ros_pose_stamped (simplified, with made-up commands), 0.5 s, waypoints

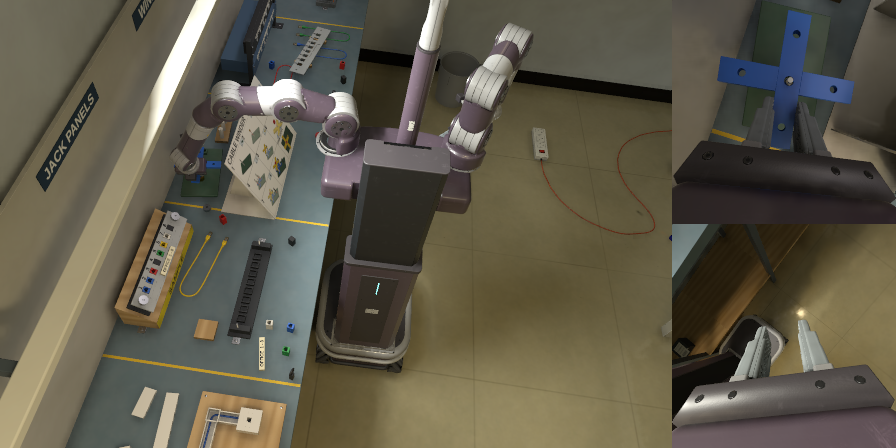R 303 -185 193, 34 37 -87, 73 -68 0, 36. L 73 666 100, 49 8 -87, 15 -99 -1, 27. Base. Camera -1091 140 1553, 57 1 -82, 11 -99 6
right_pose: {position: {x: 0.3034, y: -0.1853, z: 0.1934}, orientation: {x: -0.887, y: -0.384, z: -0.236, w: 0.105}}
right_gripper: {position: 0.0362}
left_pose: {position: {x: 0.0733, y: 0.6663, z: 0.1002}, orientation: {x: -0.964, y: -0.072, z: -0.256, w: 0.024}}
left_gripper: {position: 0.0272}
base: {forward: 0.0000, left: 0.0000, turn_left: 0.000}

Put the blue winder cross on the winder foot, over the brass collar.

right_pose: {position: {x: 0.3035, y: -0.1860, z: 0.1933}, orientation: {x: -0.887, y: -0.384, z: -0.235, w: 0.105}}
left_pose: {position: {x: 0.0732, y: 0.6657, z: 0.0602}, orientation: {x: -0.964, y: -0.072, z: -0.256, w: 0.025}}
left_gripper: {position: 0.0003}
base: {forward: -0.0001, left: -0.0002, turn_left: 0.000}
